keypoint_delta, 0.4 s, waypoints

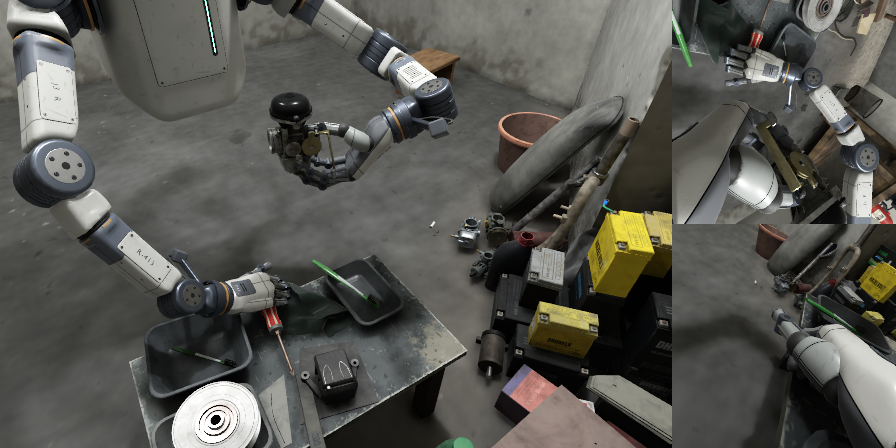R -165 706 588, 9 95 30, 85 -23 47, 0, tips 64 96 80, 23 61 92, 5 63 97, -12 58 92, -29 55 77. L -51 354 604, -97 -22 -8, 20 -95 23, 49, tips 13 -13 125, 23 -69 125, 5 -86 126, -17 -84 121, -26 -72 109. Camera 916, -1 64 77, 100 2 0

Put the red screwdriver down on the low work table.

R500497500500500500500500500t500500500i500506505m500507506r500507506l500506508 L497484493499513523502484532t502473495i498514496m499517496r506508499l493500500
